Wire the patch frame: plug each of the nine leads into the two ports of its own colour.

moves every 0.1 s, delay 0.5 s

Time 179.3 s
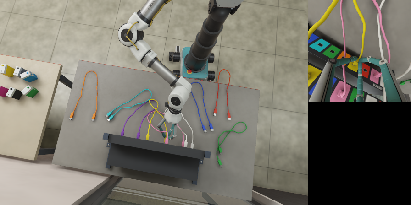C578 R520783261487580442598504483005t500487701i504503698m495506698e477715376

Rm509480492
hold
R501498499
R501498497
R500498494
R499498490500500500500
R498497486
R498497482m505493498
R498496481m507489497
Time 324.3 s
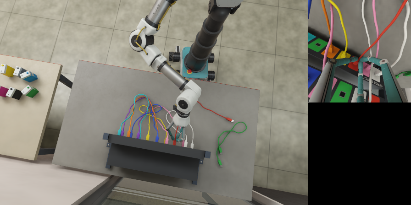C578 R532783257491581442598499483005t500487700i507503698m498505697e488725374

hold
Rt500491499i501501501m495499502
Rt500494497
Rt500494497
Rt500488500m493498502
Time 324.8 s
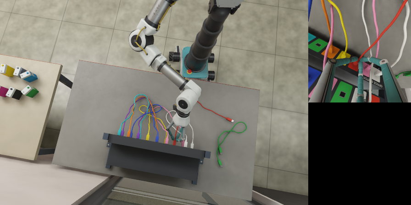C578 R532783257491581442598499483005t500487700i506503698m498506697e488725374

Rt500488502m489497503
Rt500492502m486496504
R500498499m485496504
Rt500500501m484496504
Rm483498504
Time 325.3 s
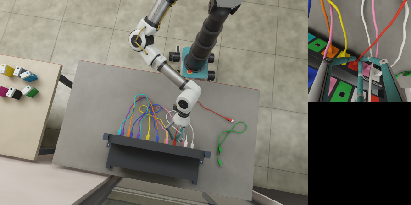C578 R532783257491581442599499483013t500477697i508504699m496505698e488725374

Rm482499504
Rm481501504
Rm481503504
Rm481504504
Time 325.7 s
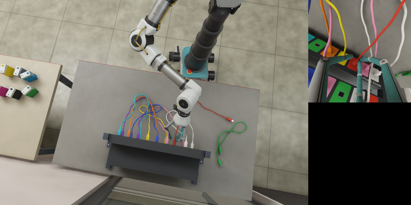C578 R533783258491581443599499483018t500469700i507504699m494503699e488725374

hold
R499493500m484504504
R503487508m505500499
R506476517m514498497
R507467525t500501500m514497497
R507457525m509498498
R505447520
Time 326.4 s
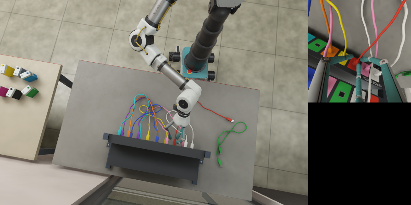C578 R532783257491581442598499483030t500469700i507504699m476506703e488725374

R506441513500499500500
R509439509500497500500
R520451509500492501500
R533469512500486501500
